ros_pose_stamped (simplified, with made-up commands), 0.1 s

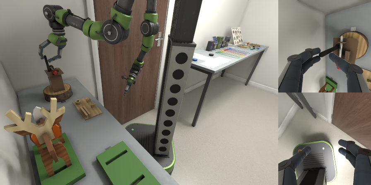R 230 -201 651, 32 5 -95, -7 -99 -7, 70, tips 0 -44 145, 12 43 146, -12 43 146. L 612 153 1042, 51 39 -76, -61 -46 -64, 21, tips 0 20 145, 12 -19 147, -12 -18 147. Base. Camera 49 871 1312, 5 -85 -52, -99 -9 5
right_pose: {position: {x: 0.2304, y: -0.2013, z: 0.6514}, orientation: {x: -0.986, y: 0.041, z: -0.161, w: 0.030}}
right_gripper: {position: 0.0696}
right_thumb: {thumb_x: 0.0000, thumb_y: -0.0439, thumb_z: 0.1452}
right_index: {index_x: 0.0115, index_y: 0.0428, index_z: 0.1463}
right_middle: {middle_x: -0.0115, middle_y: 0.0430, middle_z: 0.1461}
left_pose: {position: {x: 0.6116, y: 0.1530, z: 1.0416}, orientation: {x: -0.841, y: 0.417, z: -0.150, w: 0.309}}
left_gripper: {position: 0.0207}
left_thumb: {thumb_x: 0.0000, thumb_y: 0.0196, thumb_z: 0.1454}
left_index: {index_x: 0.0115, index_y: -0.0186, index_z: 0.1465}
left_middle: {middle_x: -0.0115, middle_y: -0.0178, middle_z: 0.1467}
base: {forward: 0.0000, left: 0.0000, turn_left: 0.000}

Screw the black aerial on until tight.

right_pose: {position: {x: 0.2303, y: -0.2012, z: 0.6515}, orientation: {x: -0.986, y: 0.041, z: -0.161, w: 0.030}}
right_gripper: {position: 0.0704}
right_thumb: {thumb_x: 0.0000, thumb_y: -0.0441, thumb_z: 0.1452}
right_index: {index_x: 0.0115, index_y: 0.0431, index_z: 0.1463}
right_middle: {middle_x: -0.0115, middle_y: 0.0427, middle_z: 0.1461}
left_pose: {position: {x: 0.6115, y: 0.1487, z: 1.0419}, orientation: {x: -0.924, y: 0.169, z: -0.059, w: 0.338}}
left_gripper: {position: 0.0205}
left_thumb: {thumb_x: 0.0000, thumb_y: 0.0195, thumb_z: 0.1452}
left_index: {index_x: 0.0115, index_y: -0.0184, index_z: 0.1465}
left_middle: {middle_x: -0.0115, middle_y: -0.0181, middle_z: 0.1468}
base: {forward: 0.0000, left: -0.0001, turn_left: 0.000}
